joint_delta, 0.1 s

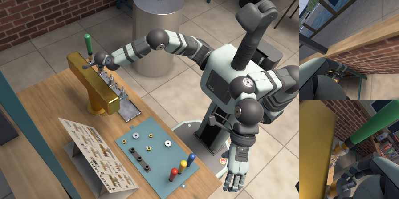R joints 128 7 -21 78 46 -47 62, 475 -512 251, -4 -8 -100, -44 -89 9, 28, tips 12 17 104, 21 58 105, 5 57 105, -8 35 48. L joints 166 4 16 71 73 -48 -13, 498 303 542, 1 0 -100, -66 -75 -1, 81, tips 13 10 103, 18 -89 104, 3 -89 105, -11 -90 102. Torso joints 690. Base. Camera 862 337 1237, -39 -43 -81, -80 60 7

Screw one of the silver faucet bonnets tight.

R434498469391551364528499t500502500i501501500m500501500r500499501 L503502501503501501500500 B500500500
